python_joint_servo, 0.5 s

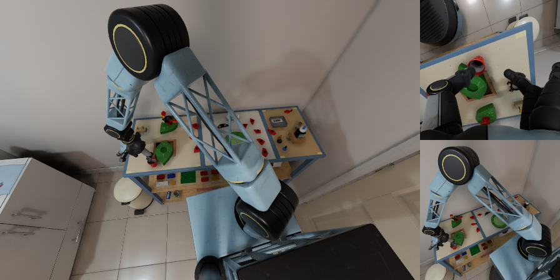R joints -33 43 15 108 -20 32 2, 511 451 967, 0 0 -100, 52 86 0, 62, tips 0 -44 176, 30 125 157, 0 41 178, -30 125 157. Torso joints 634. Camera 8 186 1772, 53 -14 -83, -25 -97 0
arm.servo_j([-0.579, 0.744, 0.265, 1.879, -0.343, 0.556, 0.042])
arm.gripper.move(0.062)
arm.move_thumb(0.000, -0.044, 0.176)
arm.move_index(0.030, 0.125, 0.157)
arm.move_middle(0.000, 0.041, 0.178)
arm.move_ring(-0.030, 0.125, 0.157)
torso.move(0.634)

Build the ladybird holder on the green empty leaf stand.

arm.servo_j([-0.609, 0.726, 0.187, 1.959, -0.286, 0.483, 0.217])
arm.move_index(0.030, 0.124, 0.157)
arm.move_middle(0.000, 0.042, 0.179)
arm.move_ring(-0.030, 0.124, 0.157)
